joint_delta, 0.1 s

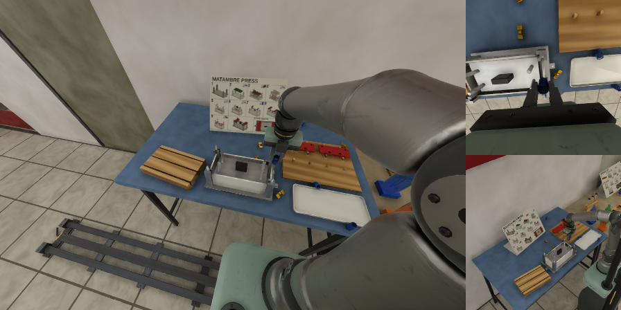R joints 28 -1 42 120 1 61 14, 395 90 1009, 0 0 -100, -1 -100 0, 21. Torso joints 441. Base. Head 12 50. Camera 8 167 1449, 63 14 -76, 22 -98 0

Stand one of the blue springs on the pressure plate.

R452517539477488511592490 B500500500
